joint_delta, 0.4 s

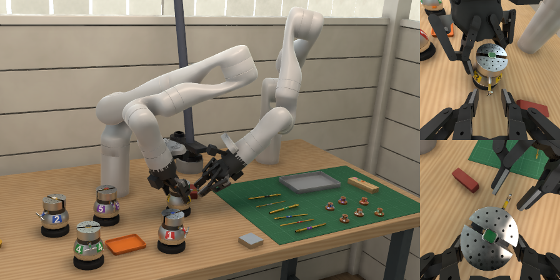R joints 37 64 84 141 -66 95 -159, 287 -239 66, -11 49 -87, 98 21 -1, 70. L joints 31 48 -13 105 -68 39 123, 307 -156 84, -33 -64 -69, -94 30 18, 40. Camera 1543 -1055 747, -76 56 -32, 58 81 6

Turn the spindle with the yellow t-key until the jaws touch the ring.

R500502499501498500501494 L510561547377602670292500
